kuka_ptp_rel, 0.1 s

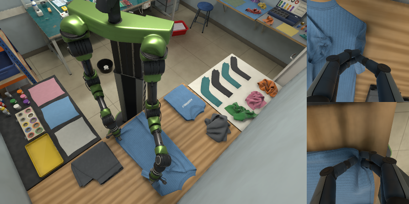R joints -43 -14 94 15 -43 156, 316 28 795, -1 -1 -100, -50 -86 1, 4, tips 0 -9 138, 12 12 142, -12 13 142. L joints 27 10 89 30 -70 117, 556 422 921, 8 13 -99, 88 -48 0, 0, tips 0 2 140, 12 -3 143, -12 -7 145. Torso joints 748. Base. Camera 745 373 2160, -53 -10 -84, -28 96 7

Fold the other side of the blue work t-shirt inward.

R: PTP_REL {A1 0.01, A2 0.13, A3 -0.13, A4 0.00, A5 0.00, A6 -0.01}
R: GRIP(0.0)
R: SET_thumb({thumb_x 0.0, thumb_y -1.7, thumb_z 1.5})
R: SET_index({index_x 0.0, index_y 1.0, index_z 1.5})
R: SET_middle({middle_x 0.0, middle_y 0.7, middle_z 1.3})
